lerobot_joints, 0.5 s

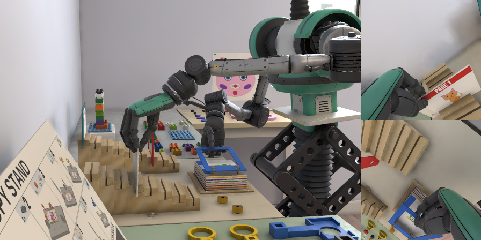R joints 10 18 -40 122 36 -71 138, 358 105 83, 12 98 -16, 17 -18 -97, 0, tips 15 41 125, 21 55 125, 4 52 126, -12 50 121, -28 50 109. L joints 75 73 -74 96 59 -43 34, 602 379 163, 18 0 -98, -98 1 -18, 0, tips 15 -39 124, 21 -52 126, 4 -53 125, -12 -53 122, -27 -50 109. Torso joints 245. Base. Camera 663 1334 391, -17 -97 -17, -99 17 1
{"right_j1.pos": 9.8, "right_j2.pos": 17.7, "right_j3.pos": -40.2, "right_j4.pos": 121.6, "right_j5.pos": 35.9, "right_j6.pos": -70.9, "right_j7.pos": 138.1, "right_grip.pos": 0, "right_thumb_x.pos": 15.3, "right_thumb_y.pos": 41.0, "right_thumb_z.pos": 124.6, "right_index_x.pos": 21.3, "right_index_y.pos": 54.7, "right_index_z.pos": 125.0, "right_middle_x.pos": 3.8, "right_middle_y.pos": 52.4, "right_middle_z.pos": 125.5, "right_ring_x.pos": -12.0, "right_ring_y.pos": 50.3, "right_ring_z.pos": 121.4, "right_little_x.pos": -27.7, "right_little_y.pos": 50.4, "right_little_z.pos": 109.3, "left_j1.pos": 74.7, "left_j2.pos": 73.2, "left_j3.pos": -74.3, "left_j4.pos": 96.2, "left_j5.pos": 59.2, "left_j6.pos": -42.5, "left_j7.pos": 33.5, "left_grip.pos": 0, "left_thumb_x.pos": 14.9, "left_thumb_y.pos": -39.4, "left_thumb_z.pos": 124.3, "left_index_x.pos": 20.7, "left_index_y.pos": -52.5, "left_index_z.pos": 125.8, "left_middle_x.pos": 3.7, "left_middle_y.pos": -53.2, "left_middle_z.pos": 124.9, "left_ring_x.pos": -12.3, "left_ring_y.pos": -52.8, "left_ring_z.pos": 122.1, "left_little_x.pos": -27.3, "left_little_y.pos": -49.6, "left_little_z.pos": 109.2, "t1.pos": 245.2, "forward.pos": 0.0, "left.pos": 0.0, "turn_left.pos": 0.0}

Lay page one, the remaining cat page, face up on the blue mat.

{"right_j1.pos": 9.8, "right_j2.pos": 17.7, "right_j3.pos": -40.4, "right_j4.pos": 120.9, "right_j5.pos": 35.6, "right_j6.pos": -70.7, "right_j7.pos": 137.9, "right_grip.pos": 0, "right_thumb_x.pos": 15.5, "right_thumb_y.pos": 55.4, "right_thumb_z.pos": 119.4, "right_index_x.pos": 20.5, "right_index_y.pos": 46.1, "right_index_z.pos": 121.6, "right_middle_x.pos": 4.1, "right_middle_y.pos": 47.9, "right_middle_z.pos": 123.4, "right_ring_x.pos": -11.8, "right_ring_y.pos": 49.2, "right_ring_z.pos": 120.9, "right_little_x.pos": -27.6, "right_little_y.pos": 50.9, "right_little_z.pos": 109.2, "left_j1.pos": 75.1, "left_j2.pos": 73.1, "left_j3.pos": -74.1, "left_j4.pos": 95.7, "left_j5.pos": 60.9, "left_j6.pos": -43.0, "left_j7.pos": 31.8, "left_grip.pos": 1, "left_thumb_x.pos": 16.9, "left_thumb_y.pos": -55.5, "left_thumb_z.pos": 118.4, "left_index_x.pos": 20.2, "left_index_y.pos": -45.0, "left_index_z.pos": 122.8, "left_middle_x.pos": 4.4, "left_middle_y.pos": -49.7, "left_middle_z.pos": 123.3, "left_ring_x.pos": -12.3, "left_ring_y.pos": -49.9, "left_ring_z.pos": 121.4, "left_little_x.pos": -27.2, "left_little_y.pos": -49.6, "left_little_z.pos": 109.2, "t1.pos": 245.2, "forward.pos": 0.1, "left.pos": 0.0, "turn_left.pos": 0.0}
